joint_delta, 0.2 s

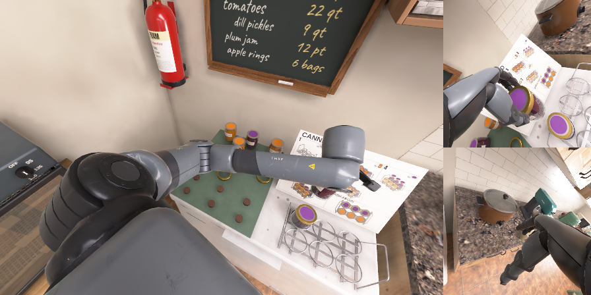R joints 75 134 -76 115 -90 57 -140, 430 -500 442, 2 -1 -100, 82 -57 2, 96, tips 17 -13 122, 29 106 123, 6 107 125, -18 107 121. L joints 44 26 -52 110 24 -87 51, 552 -37 282, -1 1 -100, -94 33 1, 64, tips 16 -7 124, 27 -87 125, 6 -88 124, -13 -42 56. Torso joints 838. Base. Camera 111 50 740, 50 43 -75, 65 -76 0

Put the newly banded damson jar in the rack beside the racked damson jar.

R501502501500502501498500 L513462454476497536482485t503466495i499517499m500518497r500500500 T499
